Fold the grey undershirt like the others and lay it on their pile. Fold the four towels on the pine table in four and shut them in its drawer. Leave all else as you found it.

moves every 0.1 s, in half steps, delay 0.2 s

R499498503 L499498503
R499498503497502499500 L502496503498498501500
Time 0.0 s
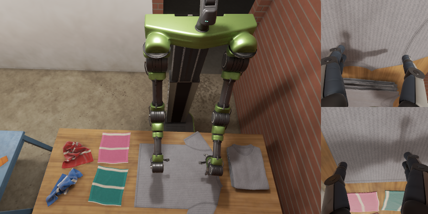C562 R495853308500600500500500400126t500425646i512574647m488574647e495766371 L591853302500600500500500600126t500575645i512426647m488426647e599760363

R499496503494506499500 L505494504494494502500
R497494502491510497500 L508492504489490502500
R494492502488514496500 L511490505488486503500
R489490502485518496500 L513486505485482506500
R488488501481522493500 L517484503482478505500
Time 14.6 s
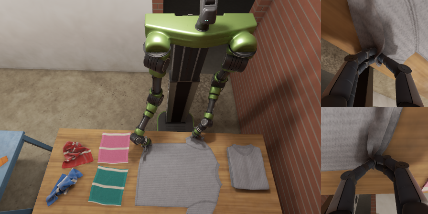C562 R470874346499600500400499496000t500492645i512509646m488508645e491778411 L578874367500600499414500450000t500514645i512497646m488497646e614774447

L502504503
hold
Li500519490m500518490
R502500503 L501500504503500501500
R502496506 L503496508
R501488512 L501488512504500499500
R500480514 L501480516506502498500
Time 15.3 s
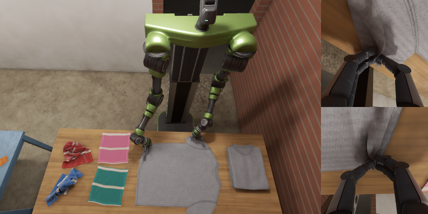C562 R470874346499600500400499496000t500492645i512508646m488508645e491778411 L578874367500600500413500450000t500511644i512498645m488498645e614774447

R501474519499500498500 L501474519509502499500
R501472523 L501472523510502500500
R501476526501500497500 L501476526510502500500
R501482530 L500482529510502500500
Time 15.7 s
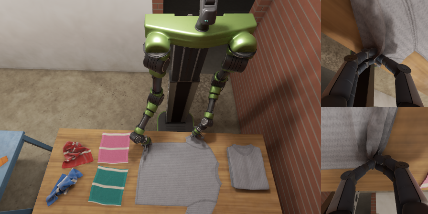C562 R470871348500600500400500496000t500493645i512508646m488507645e493778414 L578872369500600503413502451000t500511644i512498646m488498645e614773449

R500490532 L501490530510502500500
R499492534503500501500 L501494533512502499500
R500494536 L500494536510502500500
R499494537503500501500 L500494536510502500500
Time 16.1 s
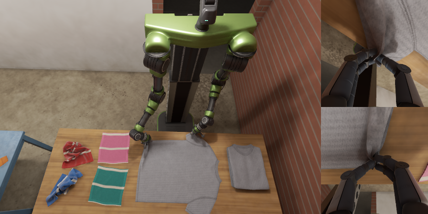C562 R470868352501600500400501496000t500493645i512508646m488507645e495779418 L578868374500600509413504452000t500511644i512498646m488498645e615772451

R500496539503500501500 L501496538510502500500
R498496540504500499500 L501496538511502502500
R498496540 L500496539511502502500
R498496540503500501500 L500496539510502500500
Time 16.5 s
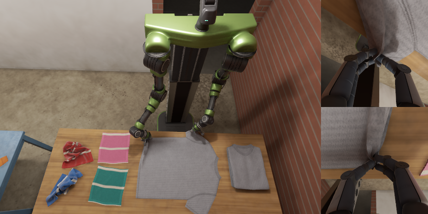C562 R470867358501600502400501496000t500493645i512508646m488507645e498778422 L578867380500599515412507453000t500511644i512498646m488498645e616771453

R499496542504500502500 L501496540510502500500
R500496543 L502498542510502500500
R499498544503500501500 L503498544510502500500
R499498544503500501500 L503498547510504500500
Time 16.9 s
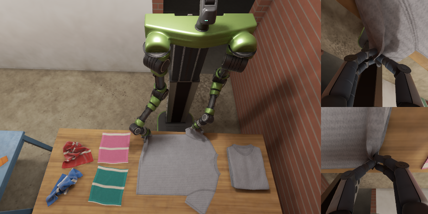C562 R470867365501600504400501496000t500493645i512508646m488507645e501778425 L578867387500598521411509454000t500511644i512498646m488498645e618770455

R498498547 L503496547510502500500
R498498547504500499500 L501498548510502500500
R499498549 L501498548510502500500
R498498550504500499500 L502500549510502500500
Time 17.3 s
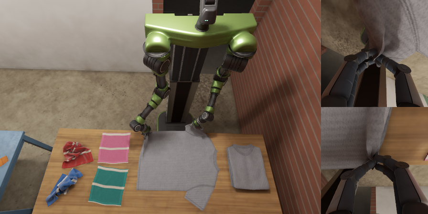C562 R470866373501600505400501496000t500493645i512508646m488507645e505777428 L578866394500596526411512457000t500511644i512498646m488498645e620768458

R499498552 L502498549510502500500
R498500550504500502500 L502500549510502500500
R497500546 L501498545510502500500
R498500540503500501500 L503500539508502502500
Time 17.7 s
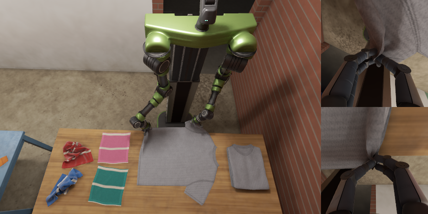C562 R469866381501600507400502496000t500493645i512508646m488507645e509777431 L579866403500595532410514458000t500511644i512498646m488498645e623767461

R499500534 L502500535507502500500
R499500527503500501500 L502500528506502501500
R499500520 L501500519
hold
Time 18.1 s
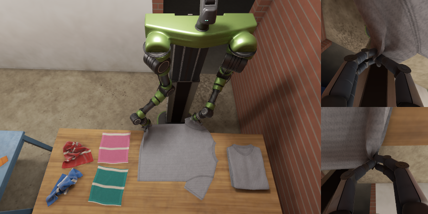C562 R469866388501600508400501496000t500493645i512508646m488507645e513776432 L579866410500593537410516460000t500511644i512498646m488498645e626765462

hold
hold
hold
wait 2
R497500499
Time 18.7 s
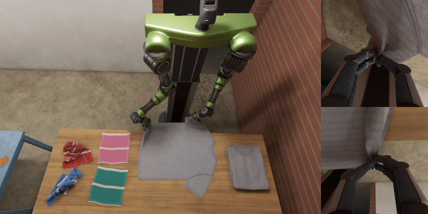C562 R469866391500600509400501496000t500493645i512508646m488507645e514775432 L579866412500592538409516461000t500511644i512498646m488498645e628764462

R496500498
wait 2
R500500500
L500500500
hold
L499498498
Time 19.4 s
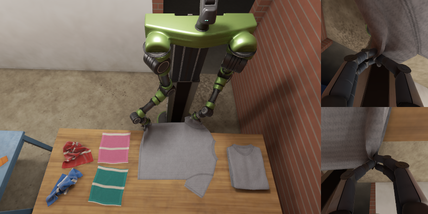C562 R469866390500600509400501496000t500493645i512508646m488507645e514776432 L579866412500592538409516461000t500511644i512498646m488498645e628764462

R501498497 L499492496
R499494496 L499484491
R500490493 L500476486
R500488493500502500500 L499470481
R500486490 L500464478
R501484487500502500500 L499460474
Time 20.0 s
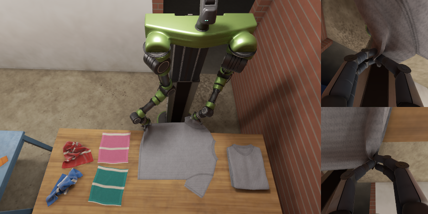C562 R468865390500600509400501496000t500493645i512508646m488507645e514776432 L579864411500592538409516461000t500511644i512498646m488498645e627764463

R500482483500502500500 L499456470
R500482483 L499456462
R501484480500504500500 L498454458499500498500
R500486478501504502500 L499456452
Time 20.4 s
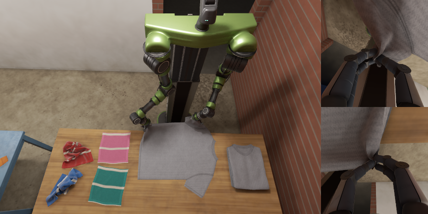C562 R469863388500600509400501497000t500493645i512508646m488507645e513776432 L579857407500592538409516461000t500511644i512498646m488498645e624765464

R500488476503504501500 L500460450
R499490474506504501500 L500464447
R501492473507504500500 L498466443501502502500
R500492471507506500500 L498468441499504503500
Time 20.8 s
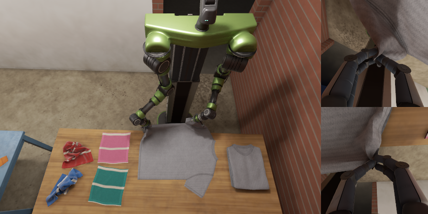C562 R469860384500599510400500499000t500493645i512508646m488507645e512776433 L579850399500593538410516461000t500511644i512498646m488498645e620766462

R500494471507506500500 L498470436499506503500
R499494470506506501500 L498472436499506503500
R499494470506504501500 L498474433501506502500
R501496470507504500500 L498476433501506502500
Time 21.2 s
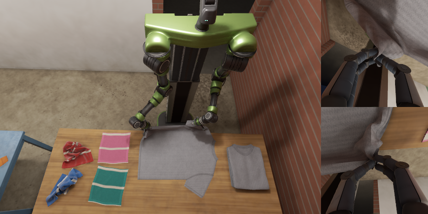C562 R469859380500599515400500502000t500493644i512508646m488507645e508777431 L578844389500593537409515462000t500511644i512498646m488498645e615770456

R501496470508504502500 L499482431501506502500
R501498470508506502500 L499486431499506503500
R500500471508506502500 L500494432501506502500
R500502471507504500500 L500500435504506502500
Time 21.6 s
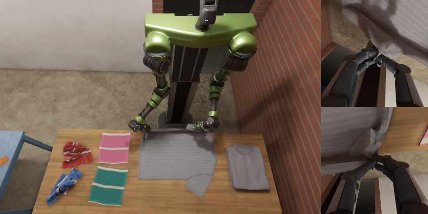C562 R469858374500598519400499505000t500493644i512508646m488507645e504778428 L578840378500593538407514465000t500511644i512498646m488498645e611774446

R501504473509504499500 L498506433504506502500
R501506473510504500500 L498512433507506503500
R501508473510504500500 L498518433507506503500
R501508473508504502500 L500522435507506503500
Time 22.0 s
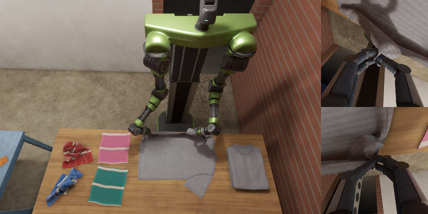C562 R469858369500597524400498508000t500493644i512508646m488507645e499778424 L578840366500592539406513469000t500511644i512498646m488498645e608777434

R499508474508502502500 L500526435507506503500
R500510476508504502500 L501530437507506503500
R500510476508504502500 L500532440507506503500
R501512477510504500500 L500532442505504504500
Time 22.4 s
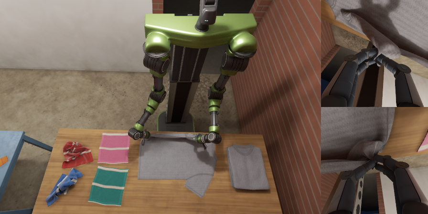C562 R469860365500595530401497510000t500493644i512508646m488507645e496779419 L578844354500590543405513473000t500511644i512498646m488498645e606779420

R499512477510504500500 L498532443505504504500
R500512478510502500500 L499536445504506502500
R500514478508504502500 L500540447504506502500
R501516480508504502500 L501542451504506502500
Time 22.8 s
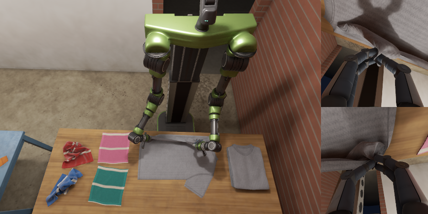C562 R469862360500594535401496512000t500493644i512508646m488507645e492778412 L577849344499588547404512476000t500511644i512498646m488498645e604778405

R500516483508504502500 L500544454503506505500
R500514483508502502500 L501544458502506503500
R502514484507502503500 L500542464502504503500
R501514487506502501500 L500538468502504503500
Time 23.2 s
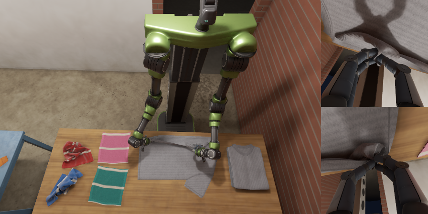C562 R469865357500591541401494513000t500494644i512508646m488507645e489778406 L577857335500586550403511480000t500511644i512498646m488498645e603774391

R500512490506502501500 L501534473
R500510493506502501500 L501532477501504502500
R500508493 L500528483
R501508494503502501500 L501520487501502502500
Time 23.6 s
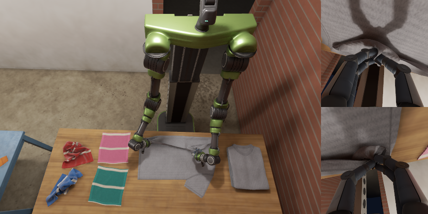C562 R469867354500590544401493514000t500494644i512508646m488507645e486776400 L577864329499585552402510483000t500511644i512498646m488498645e602769376

hold
hold
hold
hold
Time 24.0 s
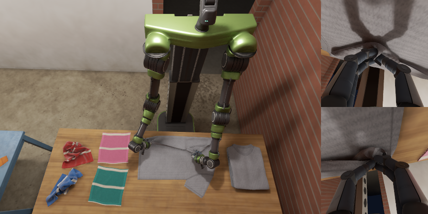C562 R469869353500589546401492515000t500494644i512508646m488507645e485776397 L577868326499585553402509484000t500511644i512498646m488498645e601761364

L499498503
hold
hold
R501498502
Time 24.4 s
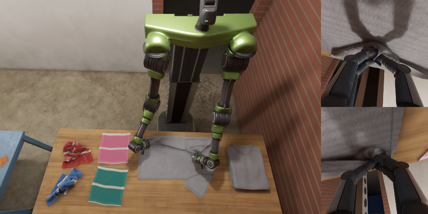C562 R469869353500589546401492515000t500494644i512508646m488507645e485776397 L577868326499585553402509484000t500511644i512498646m488498645e601761363

R502498503
hold
hold
hold
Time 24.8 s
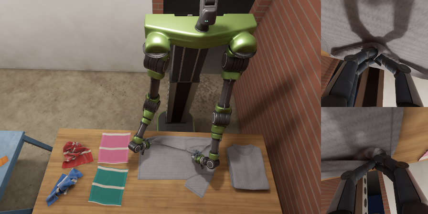C562 R469869353500589546401492515000t500494644i512508646m488507645e485776397 L577868326499585553402509484000t500511644i512498646m488498645e600760362

hold
R501496504 L502494506
R500492507 L502488513
R501490512498500501500 L502482521499500498500
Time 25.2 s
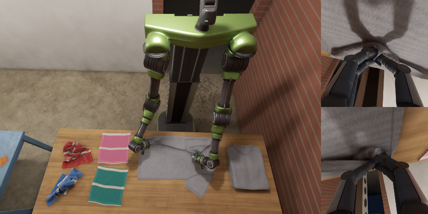C562 R469869353500589546401492515000t500494644i512508646m488507645e485776398 L577868326499585553402509484000t500511644i512498646m488498645e600760362

R500488514 L502476525
R501486516 L501472530497500499500
R500484517497500499500 L502470532
R501484519 L500468536
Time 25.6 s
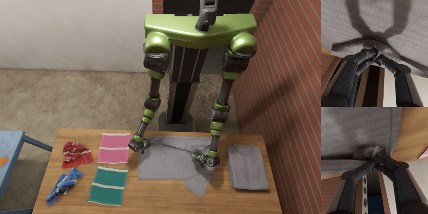C562 R469868355500589546401492515000t500494644i512508646m488507645e486776400 L577865329500585552402510484000t500511644i512498646m488498645e601766372

R501484523496500501500 L501466538497498499500
R500484524 L500464543
R499484527496500501500 L502462549497498499500
R500484529496500501500 L501462552497500499500
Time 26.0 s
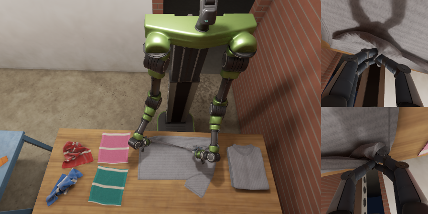C562 R469865357500590544401492515000t500494644i512508646m488507645e488777404 L577860335500586551402509484000t500511644i512498646m488498645e602772385

R501486530496500501500 L501464555497500499500
R501488530496500501500 L501466555497500499500
R501490533496500501500 L501468555497498499500
R500492536496500501500 L502470557
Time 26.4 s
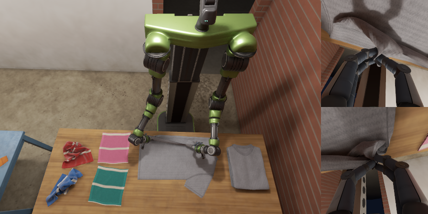C562 R469863362500591542401493516000t500494644i512508646m488507645e491778411 L577854343500587549402509483000t500511644i512498646m488498645e603777399

R500494539494500499500 L502474557497498499500
R499494542493500500500 L502476559
R501494540493500500500 L501478562496498498500
R502496535494500502500 L501480569
